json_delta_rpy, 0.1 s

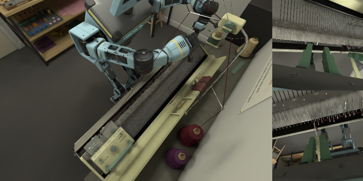R 415 116 935, -41 1 -91, -2 -100 0, 10. L 460 303 984, 3 -34 -94, 0 -94 34, 25. Base. Camera 666 -564 1673, -31 38 -87, 76 65 1

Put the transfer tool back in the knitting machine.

{"right": {"position": {"x": 0.8, "y": 0.2, "z": 2.0}, "grip": 0.00}}
